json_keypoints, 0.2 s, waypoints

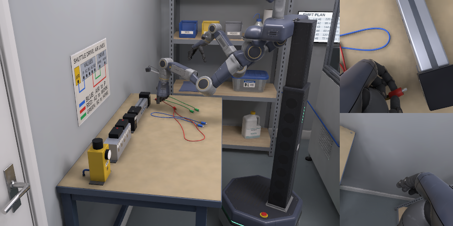R 545 -62 227, 0 0 -100, 100 0 0, 96, tips 15 -12 123, 21 106 124, 4 106 125, -13 107 122, -28 104 102. L 615 305 39, 47 -32 -82, 49 -68 54, 0, tips 15 -38 105, 18 -59 108, 7 -45 62, -10 -43 55, -22 -42 51. Base. Camera -454 1845 725, 50 -78 -38, -84 -54 0
{"right": {"points": [544.9, -61.1, 346.7, 486.5, -61.5, 226.8, 602.5, -61.5, 226.5], "thumb": [14.9, -12.0, 123.1], "index": [21.1, 105.6, 124.2], "middle": [3.9, 106.3, 125.3], "ring": [-12.6, 106.7, 121.6], "little": [-28.2, 104.3, 102.2]}, "left": {"points": [558.6, 343.2, 137.5, 620.1, 298.4, 44.1, 610.3, 312.0, 33.3], "thumb": [14.9, -37.8, 104.8], "index": [18.2, -59.2, 107.5], "middle": [6.6, -44.8, 62.2], "ring": [-10.3, -43.2, 55.3], "little": [-21.9, -41.6, 50.8]}, "base": [0.0, 0.0, 0.000]}

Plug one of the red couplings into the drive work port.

{"right": {"points": [545.1, -61.4, 346.6, 486.8, -61.8, 226.7, 602.8, -61.8, 226.4]}, "left": {"points": [545.4, 336.5, 137.1, 606.5, 291.5, 43.6, 596.7, 305.1, 32.8], "thumb": [18.9, -52.8, 95.3], "index": [21.7, -43.2, 97.0], "middle": [6.6, -45.9, 60.2], "ring": [-10.3, -43.8, 54.7], "little": [-21.8, -42.0, 50.5]}, "base": [-0.2, 0.0, 0.000]}
